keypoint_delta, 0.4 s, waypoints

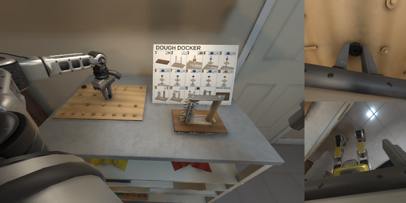R 259 125 74, 0 100 0, 82 0 -57, 110. L -246 391 514, 0 100 1, -35 1 -94, 25. Base. Head 35 40. Camera 413, 0 64 77, 100 0 0

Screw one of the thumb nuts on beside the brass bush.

L535462485503500505497501490 B500500499
